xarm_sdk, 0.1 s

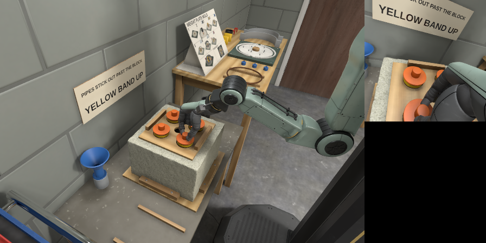R 491 97 245, 8 22 -97, 87 -48 -4, 9, tips 20 36 148, 21 73 149, 8 54 76, -14 52 67. Base. Camera 242 674 800, 33 -71 -62, -89 -46 6
arm.set_servo_cartesian([491.0, 96.6, 244.8, -177.6, -13.2, 60.5])
arm.set_gripper_position(66)
arm.move_thumb(20.3, 35.7, 148.2)
arm.move_index(21.2, 73.0, 148.9)
arm.move_middle(8.0, 54.4, 75.7)
arm.move_ring(-14.1, 51.7, 67.1)
base.move(0.0, 0.0, 0.0)

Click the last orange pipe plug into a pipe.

arm.set_servo_cartesian([489.6, 97.4, 246.8, -177.0, -12.7, 60.3])
arm.set_gripper_position(0)
arm.move_thumb(21.8, 53.7, 142.7)
arm.move_index(24.2, 56.6, 143.5)
arm.move_middle(8.0, 54.4, 75.6)
arm.move_ring(-14.1, 51.7, 67.0)
base.move(-0.1, 0.0, 0.0)
